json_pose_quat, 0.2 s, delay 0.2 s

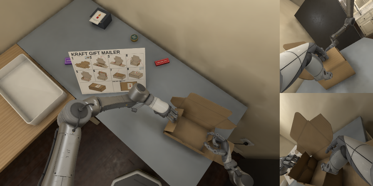R 622 -171 76, 8 99 -11, 100 -8 -4, 25, tips 14 25 132, 18 82 136, 7 48 68, -11 47 60. L 632 71 112, -4 -53 -85, 7 84 -53, 50, tips 13 -18 134, 25 -83 135, 7 -84 136, -11 -85 131. Base. Camera 394 119 1026, 32 16 -93, 42 -91 -2
{"right": {"position": [0.622, -0.171, 0.076], "rotation": [0.464, -0.558, -0.494, -0.479], "gripper": 0.025, "thumb": [0.014, 0.025, 0.132], "index": [0.018, 0.082, 0.136], "middle": [0.007, 0.048, 0.068], "ring": [-0.011, 0.047, 0.060]}, "left": {"position": [0.632, 0.071, 0.112], "rotation": [0.011, -0.040, -0.960, 0.277], "gripper": 0.050, "thumb": [0.013, -0.018, 0.134], "index": [0.025, -0.083, 0.135], "middle": [0.007, -0.084, 0.136], "ring": [-0.011, -0.085, 0.131]}, "base": [0.000, 0.000, 0.000]}

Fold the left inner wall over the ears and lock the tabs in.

{"right": {"position": [0.618, -0.171, 0.068], "rotation": [0.483, -0.569, -0.476, -0.465], "gripper": 0.031, "thumb": [0.013, 0.020, 0.132], "index": [0.017, 0.083, 0.136], "middle": [0.007, 0.049, 0.067]}, "left": {"position": [0.628, 0.036, 0.089], "rotation": [0.009, -0.041, -0.977, 0.211], "index": [0.025, -0.084, 0.135], "middle": [0.006, -0.084, 0.135]}}
